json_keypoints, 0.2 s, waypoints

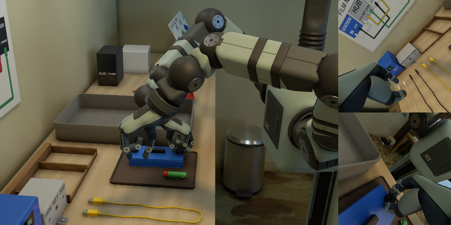R 385 -54 50, -1 0 -100, -100 -6 1, 19, tips 13 24 104, 20 55 105, 5 56 105, -8 36 47. L 499 270 221, 0 0 -100, -100 0 0, 11, tips 13 -23 104, 13 -56 105, 5 -37 62, -8 -34 56. Base. Camera 470 987 630, -5 -91 -40, -100 5 1
{"right": {"points": [385.7, -54.0, 170.3, 404.5, -53.1, 50.1, 365.5, -55.3, 50.4], "thumb": [12.7, 23.8, 104.2], "index": [19.6, 55.2, 105.0], "middle": [5.4, 55.7, 105.1], "ring": [-8.5, 35.7, 46.5]}, "left": {"points": [498.8, 270.4, 341.0, 483.1, 270.4, 221.0, 514.0, 270.4, 221.0], "thumb": [12.9, -22.7, 104.3], "index": [12.6, -55.7, 105.1], "middle": [5.1, -36.8, 62.5], "ring": [-8.4, -33.6, 55.5]}, "base": [0.0, 0.0, 0.000]}

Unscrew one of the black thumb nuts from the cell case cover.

{"right": {"points": [385.2, -53.8, 170.9, 404.3, -54.4, 50.7, 364.2, -54.6, 51.0], "thumb": [12.7, 22.9, 104.1], "index": [19.4, 56.1, 104.9], "middle": [5.4, 56.6, 105.0], "ring": [-8.4, 35.3, 46.9]}, "left": {"points": [498.7, 270.3, 341.0, 482.7, 270.4, 221.1, 514.1, 270.4, 221.0], "thumb": [13.0, -22.6, 104.3], "index": [12.4, -56.6, 105.7], "middle": [5.1, -36.7, 62.3], "ring": [-7.6, -33.6, 55.6]}}
